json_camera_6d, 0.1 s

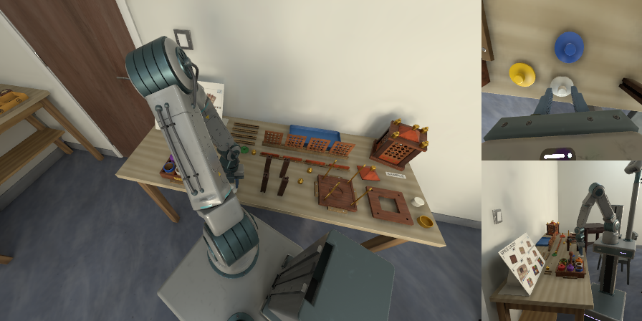R -42 114 807, 1 70 72, 100 -3 2, 36. Base. Head -55 52. Camera 743, 0 -62 -79
{"arm": {"position": [-0.042, 0.114, 0.807], "rotation": [-0.031, -0.718, 0.696, 0.999, -0.028, 0.015], "gripper": 0.036}, "base": [0.000, 0.000, 0.000], "head": [-0.953, 0.907]}

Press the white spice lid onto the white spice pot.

{"arm": {"position": [-0.042, 0.120, 0.812], "rotation": [-0.031, -0.719, 0.694, 0.999, -0.028, 0.016], "gripper": 0.036}, "base": [0.000, 0.000, 0.000], "head": [-0.953, 0.907]}
